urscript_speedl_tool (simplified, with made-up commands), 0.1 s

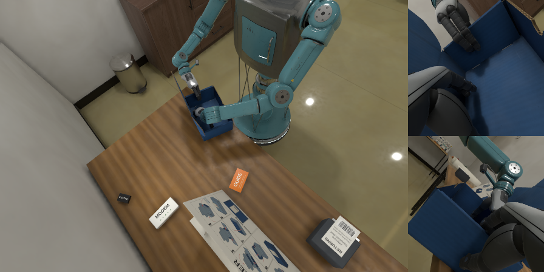R -164 918 727, 15 91 -39, 33 -41 -85, 17, tips 15 28 126, 22 60 126, 9 61 121. L -131 945 586, -2 100 1, 66 2 -75, 96, tips 16 9 123, 21 -104 125, 4 -106 125. Base. Camera 960, -12 88 46, 99 14 0

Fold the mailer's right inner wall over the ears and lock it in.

right: speedl(in_tool([0.002, -0.009, -0.009, -0.29, 0.01, 0.02]), a=5)
right: rq_move(249)
right: set_thumb([0.000, 0.000, 0.000])
right: set_index([0.000, 0.000, 0.000])
right: set_middle([0.000, 0.000, 0.000])
left: speedl(in_tool([0.000, 0.000, 0.000, 0.00, 0.00, 0.00]), a=5)
left: rq_move(0)
left: set_thumb([0.000, 0.000, 0.000])
left: set_index([0.000, 0.000, 0.000])
left: set_middle([0.000, 0.000, 0.000])
set_base([0.000, 0.000, 0.00])
